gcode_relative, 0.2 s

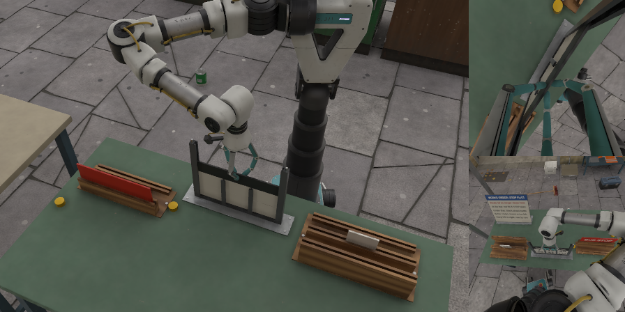R 312 -262 174, -1 2 -100, -94 34 2, 15, tips 0 -8 200, 14 9 200, -14 9 200. Base. Camera 1214 -247 1223, -68 -2 -73, -3 100 0

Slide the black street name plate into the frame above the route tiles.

G91 G1 X0.0 Y-1.2 Z8.0 A0.0 B0.0 C0.0 S18.2
M100 (thumb) 0.0 -2.2 0.4
M100 (index) 1.8 1.4 0.1
M100 (middle) -1.8 1.4 0.1
